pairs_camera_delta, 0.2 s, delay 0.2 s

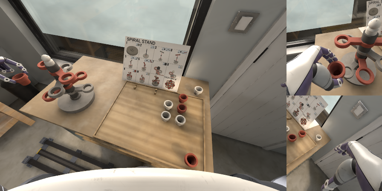R 450 10 303, 0 62 79, 0 -79 62, 96, tips 15 -12 123, 21 106 124, 4 106 125, -13 107 122, -28 104 102. L -598 -91 523, 50 61 62, -16 77 -62, 47, tips 15 -15 124, 24 -77 126, 7 -77 125, -10 -42 56, -22 -42 51. Base. Head 0 52. Camera 594, 0 -62 -79

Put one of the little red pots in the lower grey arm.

R: position x=+1 y=+0 z=+0 | L: position x=+51 y=+28 z=+62 rotation rx=+0.0 ry=-0.7 rz=-0.3 grip=-15 thumb thumb_x=+1 thumb_y=-17 thumb_z=-3 index index_x=-1 index_y=+8 index_z=-1 middle middle_x=+0 middle_y=+10 middle_z=-2 ring ring_x=+0 ring_y=+0 ring_z=+0 little little_x=+1 little_y=+0 little_z=+0 | base forward=+0 left=+0 turn_left=+0.0
